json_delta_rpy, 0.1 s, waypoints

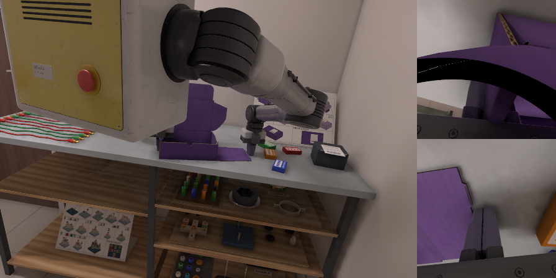R 615 -188 14, 0 0 -100, 53 -85 0, 0. L 409 135 22, 0 0 -100, 54 -84 0, 9. Base. Camera -369 -392 415, 87 36 -34, 41 -90 10

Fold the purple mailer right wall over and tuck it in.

{"right": {"position": {"x": -2.7, "y": 2.4, "z": -1.2}, "rotation": {"roll": -0.2, "pitch": -0.1, "yaw": 0.6}, "grip": 0.05}, "left": {"position": {"x": -1.6, "y": 1.4, "z": -9.3}, "rotation": {"roll": 0.2, "pitch": 0.4, "yaw": -0.1}, "grip": 0.08}, "base": {"forward": -0.2, "left": 0.5, "turn_left": 0.0}}
